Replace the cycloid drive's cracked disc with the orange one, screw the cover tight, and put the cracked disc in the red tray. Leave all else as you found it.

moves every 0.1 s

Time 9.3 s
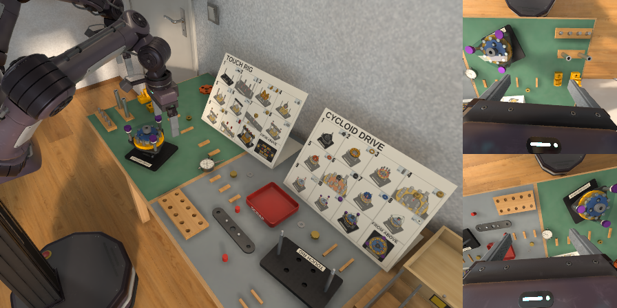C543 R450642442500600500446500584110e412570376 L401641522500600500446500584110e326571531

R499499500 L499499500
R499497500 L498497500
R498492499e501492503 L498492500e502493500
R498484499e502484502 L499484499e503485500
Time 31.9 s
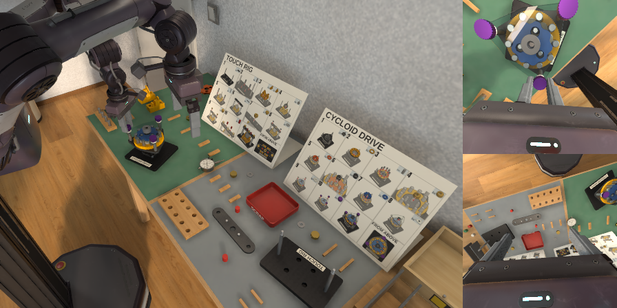C543 R470615409500600500455500589110e425543348 L403680484500600500482500402024e358579532

L499500499500442499500
L499500499500442499500
L499500499500443499500e499508503
L499499499500443499500
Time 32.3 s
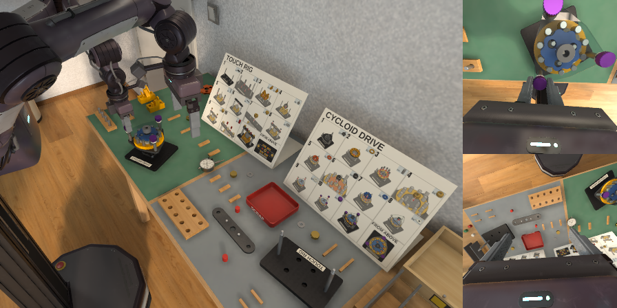C543 R470614409500600500455500589110e425543348 L403680485500600501564500423024e357583534

L499499499500443500500e500506502
L499499499499442500500e500499500
L499499499499442499500e500496499
L499499499500443499500
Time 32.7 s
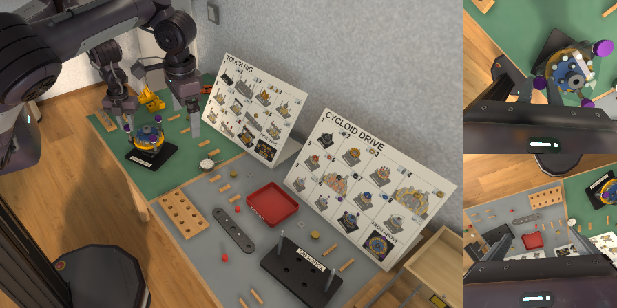C543 R470615409500600500455500589110e425543348 L403680485500600501600500501024e357583534

L499500499500443499500e500503501
L499500499499442499500e501495498
L499499499500442499500
L499499499500443499500
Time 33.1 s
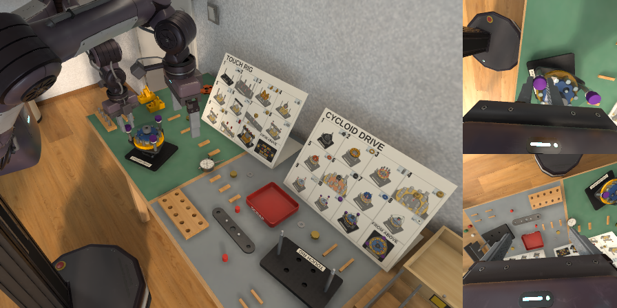C543 R470615409500600500455500589110e425543348 L403680485500600501563499577024e357583534

L499499499500442499500e500502501
L499499499500442499500e502495498
L499500499500447499515
L499500499500467499507
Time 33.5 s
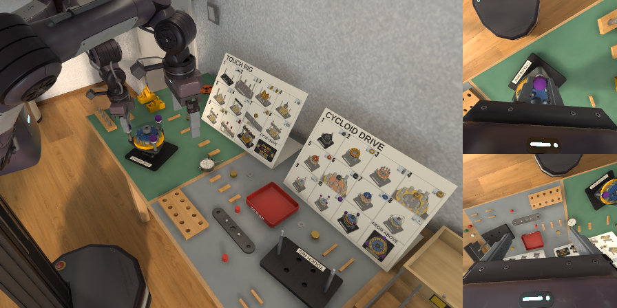C543 R470615409500600500455500589110e425543348 L403680484500600501488499599024e357584534

hold
hold
L499499500500500500500
L499499500
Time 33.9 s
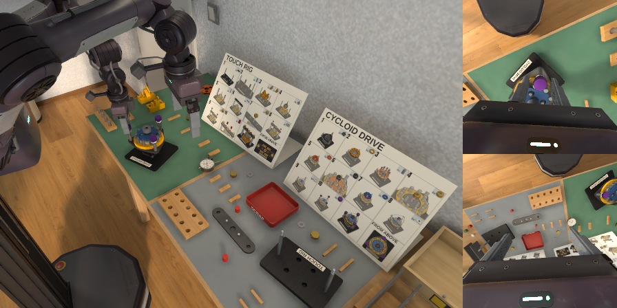C543 R470615409500600500455500589110e425543348 L403680484500600501484499599039e356584534

hold
hold
hold
hold
L499499500500524500500e502495498
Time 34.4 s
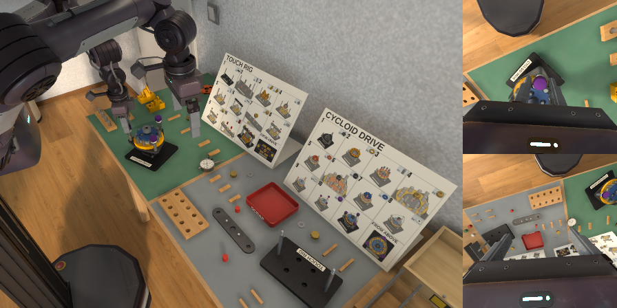C543 R470615409500600500455500589110e425543348 L403680484500600501484500599031e356584534

L499499500500549500500
L499499499500557500500e502491497
L498500499500557500500
L499499499500557500500e503491496
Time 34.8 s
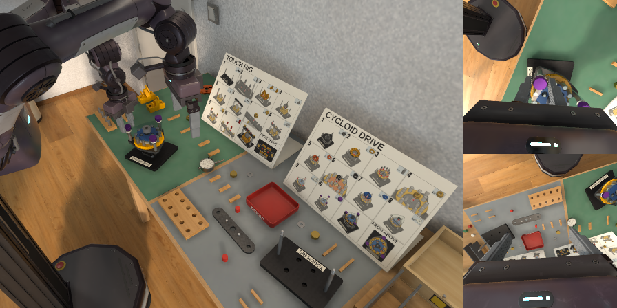C543 R470615409500600500455500589110e425544348 L403680484500600500560500580031e357581533

L499499500501557500500
L499500500501558500500
L499500500500558500500e503491496
L499499500500557500500
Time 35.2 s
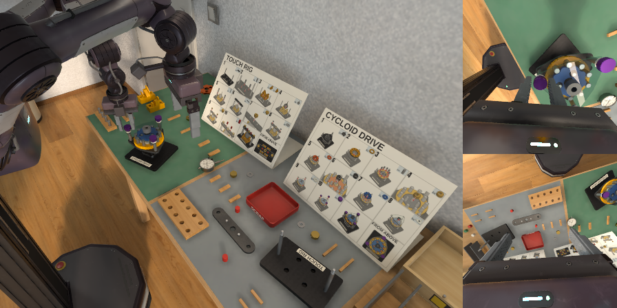C543 R470615409500600500455500589110e425543348 L403680484500600500600500505031e358577532

L499499500500557500500
L499500499500558500500e504491494
L499499500501558500500
L499499500501557500500
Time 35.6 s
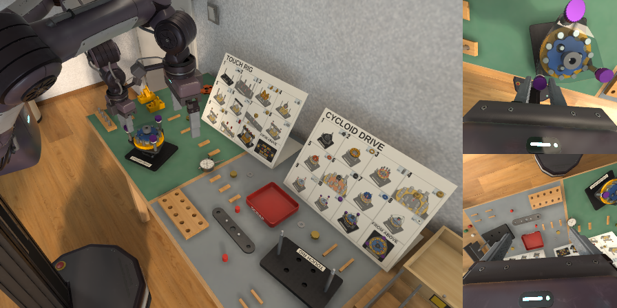C543 R470615409500600500455500589110e425543348 L403680484500600500575500434031e359572530

L499499499500557500500e501499499
L499499499500557500500
L499500500500557500500
L499500500500558500500e501502500
